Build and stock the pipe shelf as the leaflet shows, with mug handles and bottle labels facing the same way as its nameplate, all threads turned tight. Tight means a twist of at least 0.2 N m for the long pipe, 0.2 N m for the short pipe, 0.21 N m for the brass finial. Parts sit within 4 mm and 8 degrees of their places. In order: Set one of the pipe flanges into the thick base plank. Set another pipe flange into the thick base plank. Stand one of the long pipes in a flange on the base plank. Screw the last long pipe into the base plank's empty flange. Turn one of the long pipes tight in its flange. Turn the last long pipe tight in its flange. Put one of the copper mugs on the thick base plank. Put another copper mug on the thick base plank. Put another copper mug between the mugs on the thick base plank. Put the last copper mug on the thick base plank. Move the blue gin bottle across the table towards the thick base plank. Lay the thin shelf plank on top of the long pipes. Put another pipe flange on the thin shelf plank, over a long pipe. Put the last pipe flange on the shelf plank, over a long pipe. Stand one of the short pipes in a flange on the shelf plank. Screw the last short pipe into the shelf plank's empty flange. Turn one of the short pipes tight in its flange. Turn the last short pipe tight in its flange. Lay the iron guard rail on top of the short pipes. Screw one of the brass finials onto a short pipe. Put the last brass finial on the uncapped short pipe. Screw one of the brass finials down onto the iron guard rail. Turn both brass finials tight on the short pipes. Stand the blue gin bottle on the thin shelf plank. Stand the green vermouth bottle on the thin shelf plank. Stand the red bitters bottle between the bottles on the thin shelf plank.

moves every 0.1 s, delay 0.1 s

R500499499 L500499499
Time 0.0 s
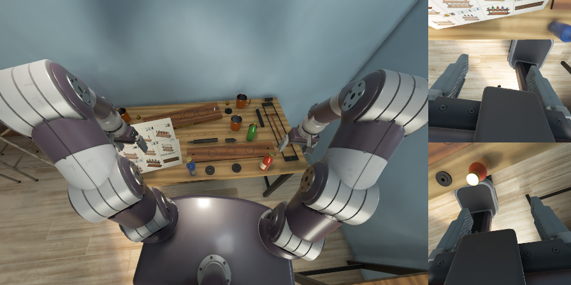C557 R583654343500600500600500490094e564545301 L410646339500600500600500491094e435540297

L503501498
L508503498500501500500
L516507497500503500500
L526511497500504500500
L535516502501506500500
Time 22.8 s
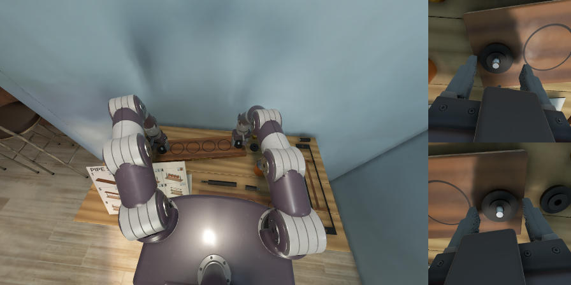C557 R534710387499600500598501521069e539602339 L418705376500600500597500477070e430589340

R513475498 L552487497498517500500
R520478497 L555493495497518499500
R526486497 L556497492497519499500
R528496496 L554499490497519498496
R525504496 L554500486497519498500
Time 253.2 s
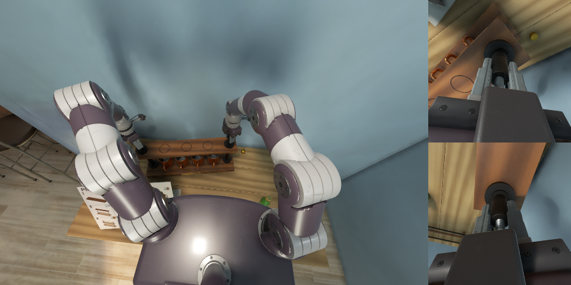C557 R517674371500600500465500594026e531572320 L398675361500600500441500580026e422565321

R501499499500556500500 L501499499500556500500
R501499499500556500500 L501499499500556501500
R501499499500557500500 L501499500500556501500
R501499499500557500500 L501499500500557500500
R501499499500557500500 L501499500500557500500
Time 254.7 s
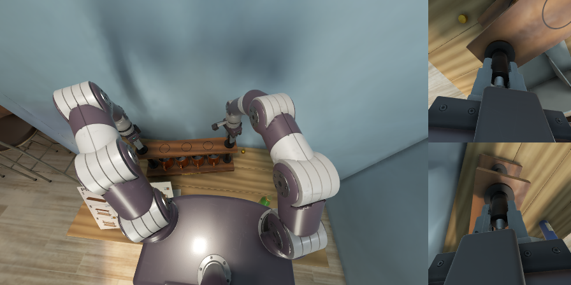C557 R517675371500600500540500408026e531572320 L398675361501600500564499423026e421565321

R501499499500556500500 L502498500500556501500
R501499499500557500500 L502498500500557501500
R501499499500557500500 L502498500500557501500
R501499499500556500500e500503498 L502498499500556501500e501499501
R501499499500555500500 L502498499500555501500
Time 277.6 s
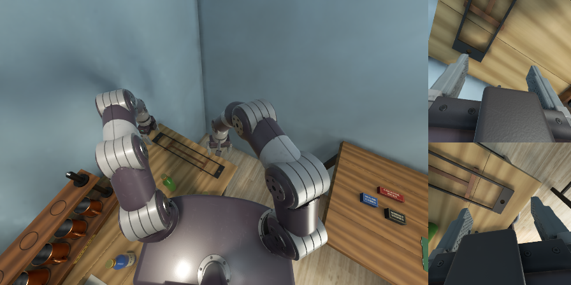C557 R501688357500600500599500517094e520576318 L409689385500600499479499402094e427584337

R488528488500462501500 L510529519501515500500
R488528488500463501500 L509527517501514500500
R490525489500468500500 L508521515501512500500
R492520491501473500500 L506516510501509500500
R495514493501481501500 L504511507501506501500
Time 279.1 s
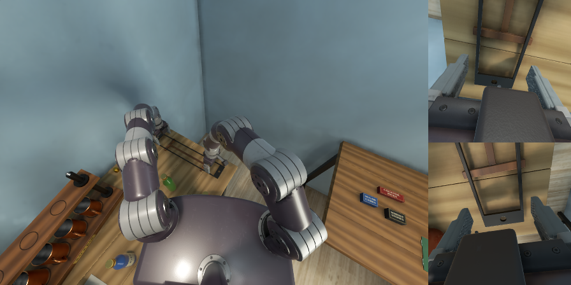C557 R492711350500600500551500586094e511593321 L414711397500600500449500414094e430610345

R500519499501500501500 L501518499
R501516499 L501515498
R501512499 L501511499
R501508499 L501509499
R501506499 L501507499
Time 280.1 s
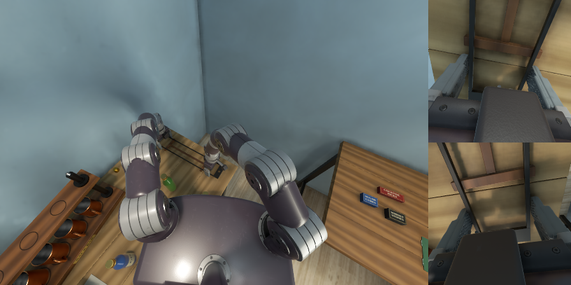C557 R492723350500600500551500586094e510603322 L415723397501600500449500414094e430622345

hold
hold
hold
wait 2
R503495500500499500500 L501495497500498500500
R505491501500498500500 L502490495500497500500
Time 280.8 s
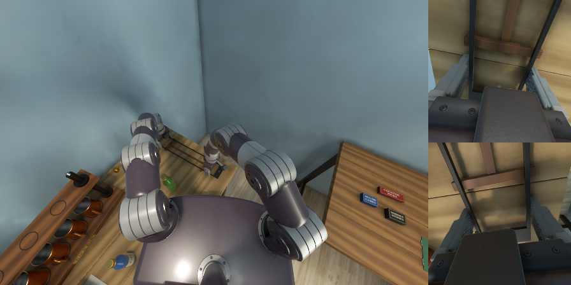C557 R492723350500600500552500586088e509604322 L414723397501600500449501414088e430622345

R506488502501498500500 L502487494500497500500
R507487501501497500500 L503485493500497500500
R510482503500496500500 L503480490500495500500
R513476504500494500500 L504474487500494500500
R515469506500493500500 L505468485500492500500
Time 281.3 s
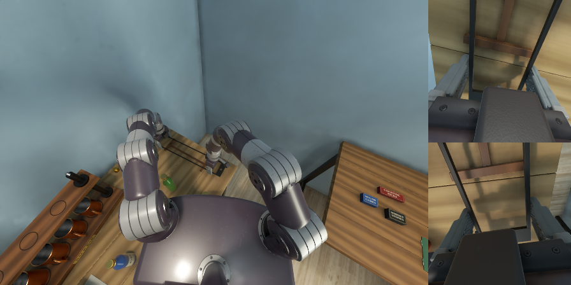C557 R495717351499600500547500588088e512598322 L415717394500600501454501411088e430612344

R517465507500492499500 L506464482499491499500
R519461509500490499500 L507460480499490499500
R519460509500490499500 L508458478499489499500
R519459509500490499500 L509457478499489499500
R519459510500490499500 L510457477499489499500
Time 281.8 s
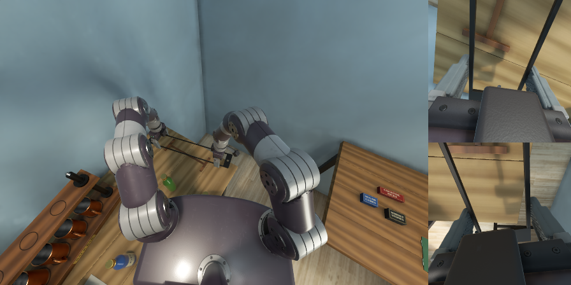C557 R504699356499600500532500595088e520583321 L418699385500600502469501405088e431589339

R518459510500489500500 L510457477498489499500
R517459510500490500500 L510457478498489499500
R516459510501490499500 L511457478499489499500
R516459510501490499500 L512457477499489499500
R515461509501490500500 L512459478499489499500
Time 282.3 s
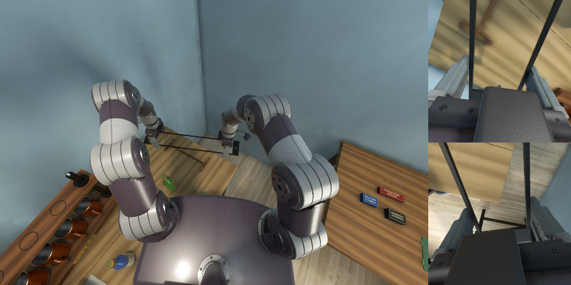C557 R512678362499600499513501599088e528569317 L422678373499600502487502401088e435568329

R513464509501491500500 L511462480498490499500
R511469508501492500500 L510466483498491499500
R509473508501493499500 L509470485499492499500
R507480505501495499500 L507478489499494499500
R505486503501496499500 L505484492499496498500
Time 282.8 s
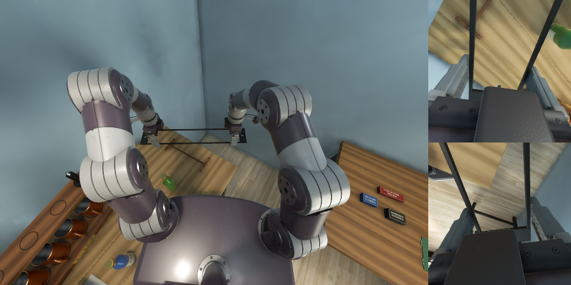C557 R518660367499600499497501600088e532560314 L428661364499600501503501400088e440553316

R504489502501497500500 L504487494499497498500
R503490502501497500500 L504488494499497499500
R503493501
hold
L500498498499499499500
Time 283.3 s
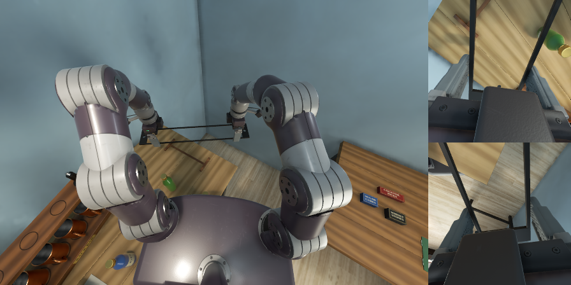C557 R520655368499600499492501600088e534558313 L430655361499600501508501400088e442549312

hold
R501498499 L500497499
R501494499e500496498 L501493499e499495502
R501486499e500488498 L501485498e499487502
R501478499e500479499 L501477498e499479502
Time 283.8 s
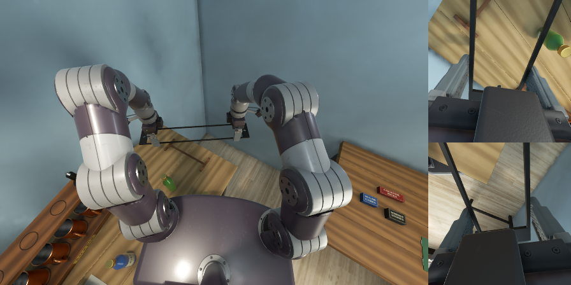C557 R520655368499600499492501600088e534558313 L430655361500600501508501400088e442549311

R501472499e500474499 L500472499e499476501
R501470499e500473498 L501469499e500475500
R501473499e500475498 L501471498e500476500
R501478499e500477500 L501476498e499478503
R501486499e499483501 L501485498e498484505
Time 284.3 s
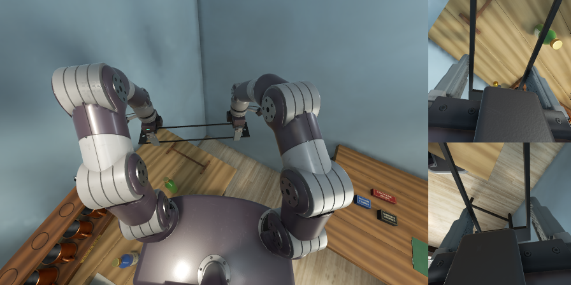C557 R520653368499600499492501600088e534558312 L430653361500600501508501400088e442548311

R501494499502500499500
hold
hold
hold
L501497498
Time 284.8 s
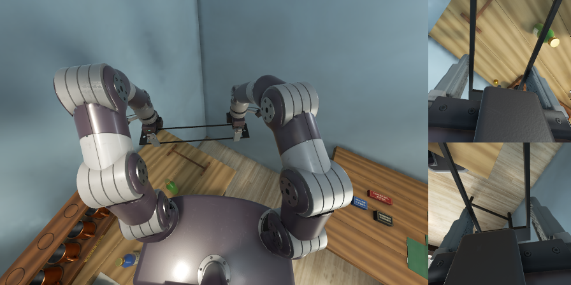C557 R520655368500600499492501600088e534558313 L430655361500600501508501400088e442549311

B500501501
B500503507
B500506515
B500510525
B500514534
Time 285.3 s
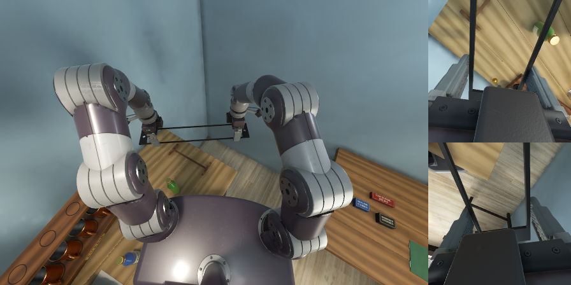C557 R519655368500600499492501600088e533558313 L429654361499600501508501400088e441548312

B500518544
B500521551
B499524559
B499527565
B499530572
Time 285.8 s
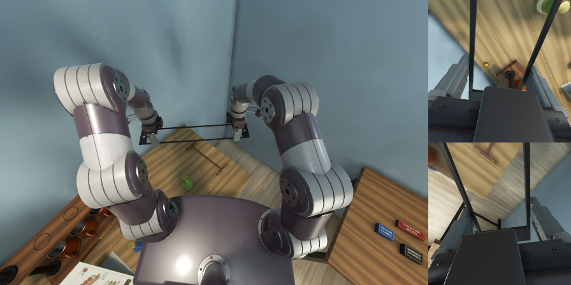C557 R520655368500600499492501600088e533558312 L429655360500600501508501400088e441548311

B499532577
B499532580
B499533582
B498535584
B498535584
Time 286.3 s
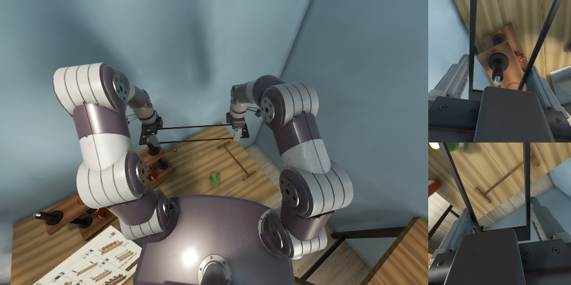C557 R520655368500600499492501600088e534558312 L430655360500600501508501400088e442548311

B498534583
B498534583
B499533580
B499531575
L502498498498499500500 B499529570
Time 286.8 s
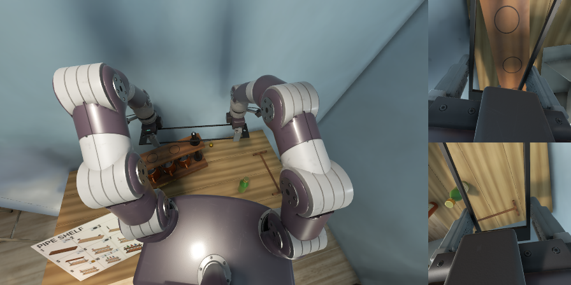C557 R520655368500600499492501600088e534558312 L430655360500600501508501400088e442548311

B499526565
B499524559
B499521551
B500518543
B500514534
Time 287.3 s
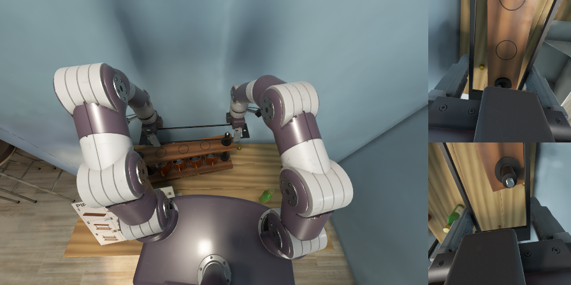C557 R520655368501600499492501600088e534558313 L430655360500600500508500400088e442548311

B500510525
B500506515
hold
hold
R501499499501500499500 B500500500
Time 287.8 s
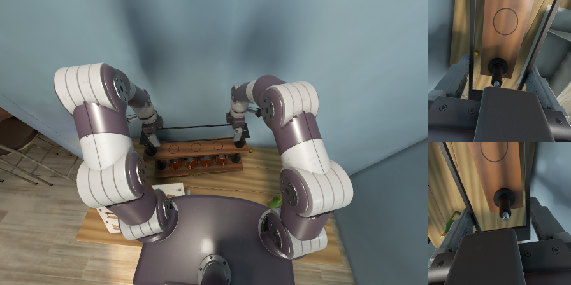C557 R520655368501600499492501600088e534558313 L430655361500600500508500400088e442549312

R499498499501499499500 L499498498499499500500
R496498500 L496498497
R495501500501498499500 L495500495500498500500
R495505500 L496504494
R498510499 L498509496
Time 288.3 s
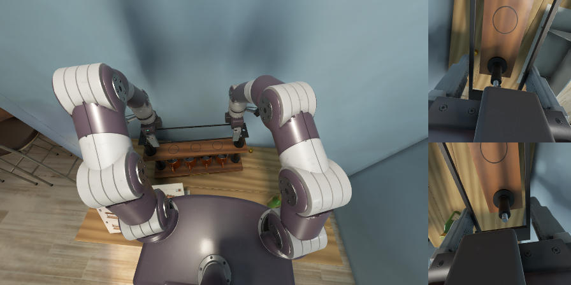C557 R519655369501600499490501600088e533559313 L428655360500600500510500400088e441549311

R500512499 L500512498500499500500
R501510500 L501509499
R501506499 L501505499
L501501498
hold
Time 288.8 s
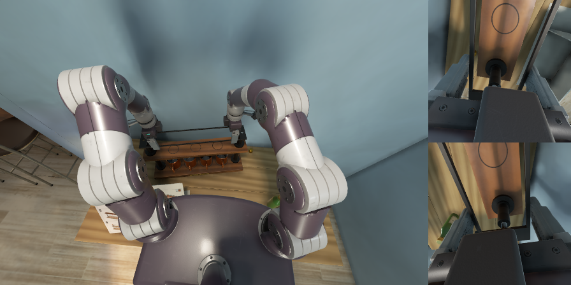C557 R518661369502600499490501599088e532562315 L428660359500600500510500401088e440551314

hold
R501499499500500500500
R501499499500500501500
hold
hold
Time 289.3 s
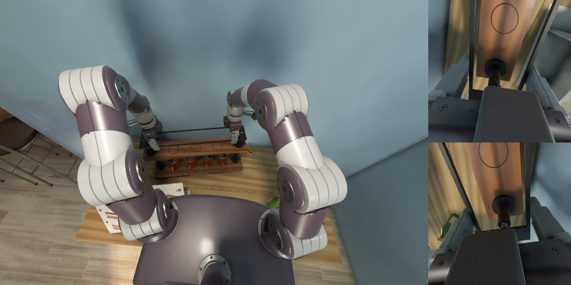C557 R518661369501600499490501599088e532562315 L428660359500600500511500401088e440551314

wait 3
R502498498
hold
L501498498
R501498499
hold
R501499499 L500500498
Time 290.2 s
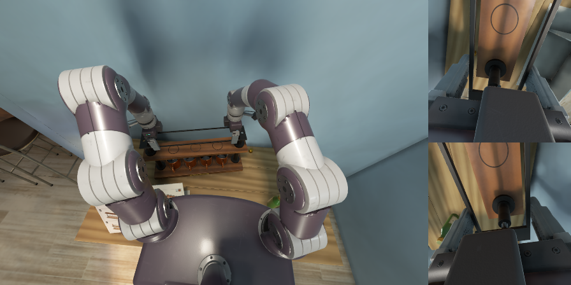C557 R518661369501600499490501599088e532562315 L428660359500600500511500401088e440551314

R500501499 L500502498501499499500
R500502499501500500500 L500504498
R501503499500500500500 L500505499
R501504499 L500504499
R501504499 L500504499
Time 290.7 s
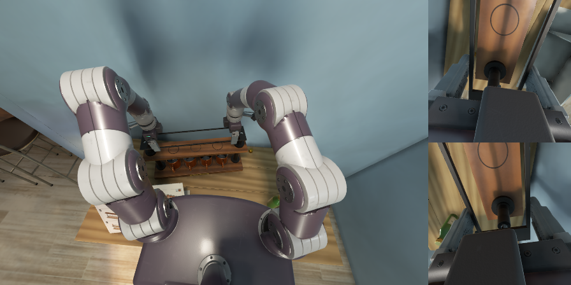C557 R518662369502600500489500599088e531563316 L428663359501600501511501401088e439552315

R501502498
R501500498 L501500498
hold
hold
R501500498 L501500499
R501502498 L501502499
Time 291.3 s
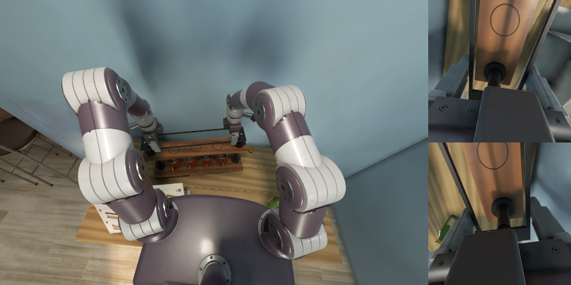C557 R517664369502600500489500599088e531563316 L427664359501600501511501401088e439553316

R501504499 L501504499
R501505499 L501504499
R501505498 L501504499
R501503498 L501503498
hold
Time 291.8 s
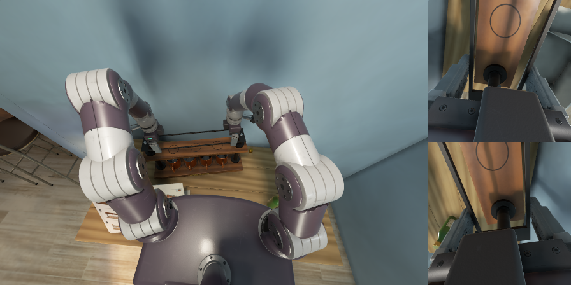C557 R518667369502600500489500599088e531565317 L428667359501600501511501401088e439555317

R501499499
hold
hold
R501499498
hold
hold
L501498499
hold
hold
R501500499
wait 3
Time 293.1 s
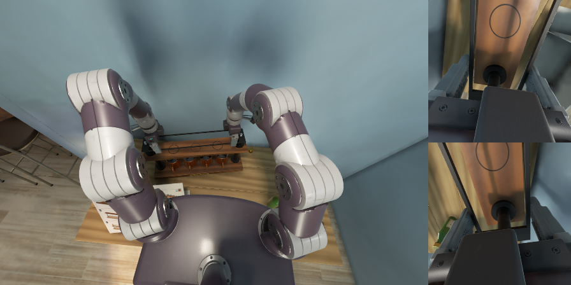C557 R518667369501600500489500599088e531565318 L428667359501600501511501401088e439555318

hold
R501500499500500501510 L501499499500500500510
hold
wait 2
R500498498
R500493498 L500498498
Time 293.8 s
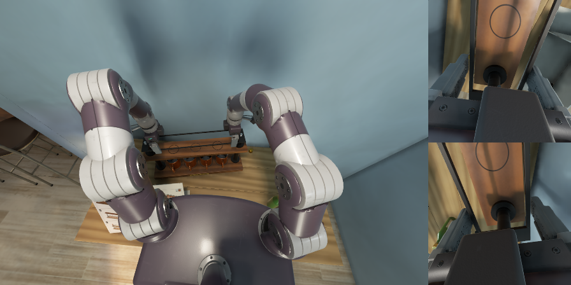C557 R518668369501600500489501599094e531566318 L428667359501600501511501401094e438555318

R501486499 L500496498
R501474499 L501493498
R506469498500501500500 L501489499
R522478496501505500500 L501485499
R539494495501509500496 L501482499
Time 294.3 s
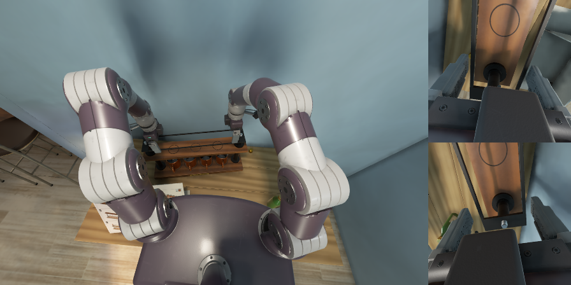C557 R519657369501600500490500600094e532560314 L428664359501600501511501401094e439553316

R551507494501512500500 L501481499
R555514494501513500495 L501482499
R555516495502514500500 L501485499
R555516494502514499495 L501488499
R554516493502513499500 L500491499
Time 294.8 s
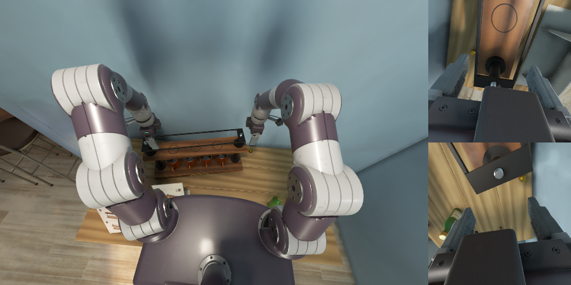C557 R545662367500600503513497599080e544559313 L427656359501600501511501401094e440549312

R554516493502513499495 L500494498
R554516494502514499500
R555516495502514499495
R554519494502514500500
R552522494502513500495
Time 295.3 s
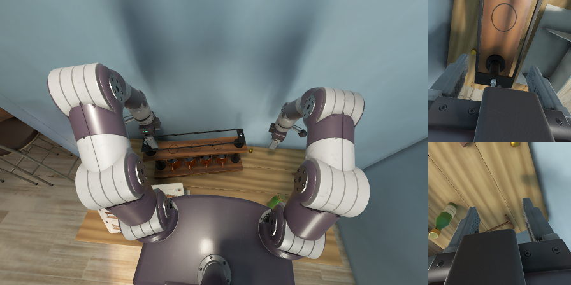C557 R573671365501600506537495593070e559563315 L427654359501600501511501401094e440548311

R550526494502514499500
R546531495502514499495 L500499499
R541537495502514500500
R538542495502514500495
R535544496503513500500
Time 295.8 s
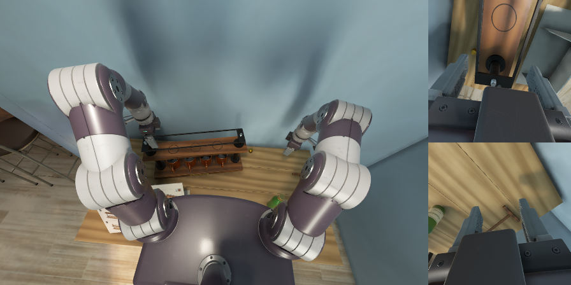C557 R597687362501600508559493581055e575575318 L427654359501600501511501401094e440548311

R534545496503513500495
R533545496503514500500
R532544496502514499495
R528539497502512499500
R523532497502509499495
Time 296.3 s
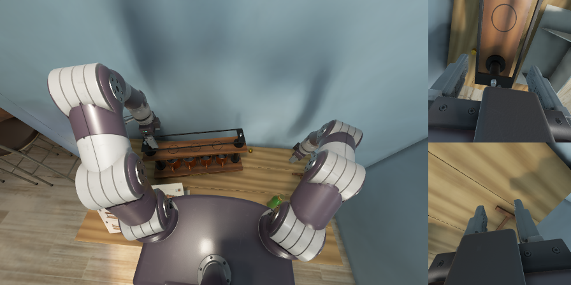C557 R615711361502599510576492564045e587597320 L427654359501600501511501401094e440548311

R516523498502507500500
R509514499502504499500
R504506499501502499500
R501501499
hold
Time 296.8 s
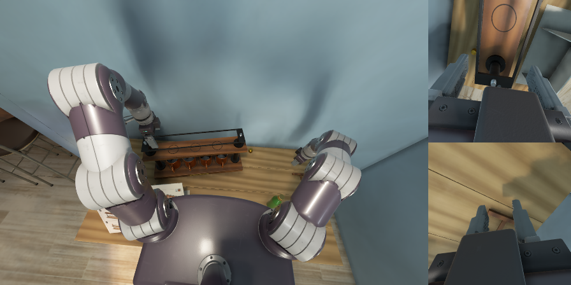C557 R621720360503599512582490557040e592608319 L427654359501600501511501401094e440548311

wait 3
R498499500 L499500499
L498500500
hold
L499499499
hold
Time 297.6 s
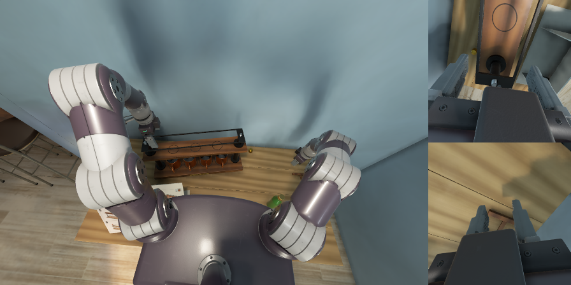C557 R621720361504599512582490557040e592608319 L427654359501600501511501401094e440548311

hold
B500505504
B502517514
B503532528
R494497501 B503546539
B503554546
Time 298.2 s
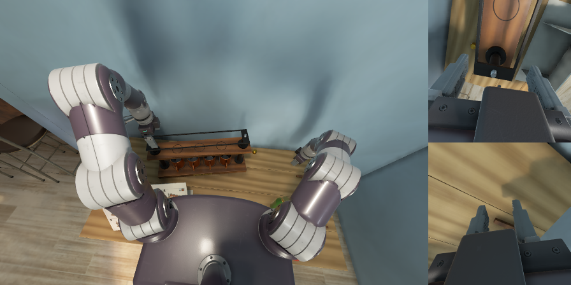C557 R618720361503599512582491557040e588608320 L425653360500600501511501401094e436548312

B503556547
B503552544
B503541536
B502525523
hold
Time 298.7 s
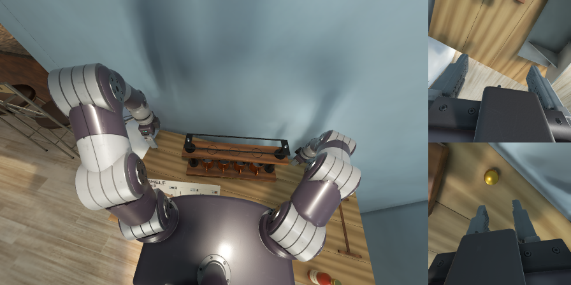C557 R622719360504599512582490557040e595608318 L428655359502600501511501401094e443548310

hold
hold
hold
L495501500500500500500
hold
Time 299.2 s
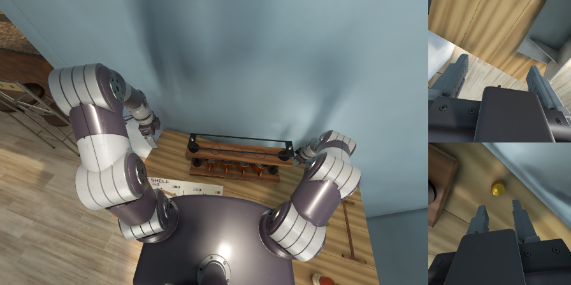C557 R620720361503599512582490557040e590609319 L426654359500600501511501401094e438548311

hold
hold
hold
hold
R498498500 L501504501
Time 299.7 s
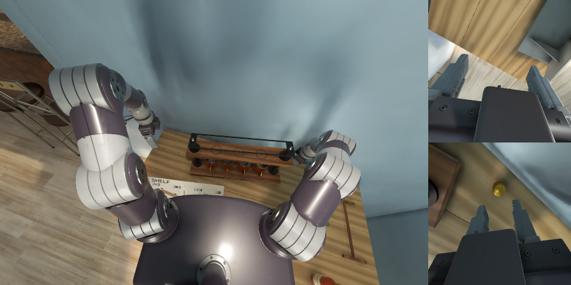C557 R621720361504599512582490557040e592609319 L427654359500600501511501401094e440548311

R497496501 L502510504500501500500
L506519509500503500500
L510527513500504500494
L514535517500504500500
L516541520501505500494
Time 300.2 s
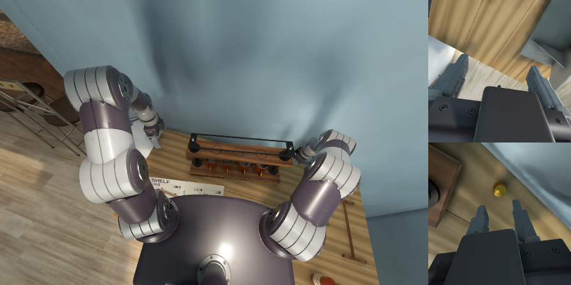C557 R620719361504599512582490557040e592608320 L430662363500600500507500400088e440553317

L517544521501505500500
L517546522501506500494
L517546522501506500500
L517545522501506500493
L517545522501505500500
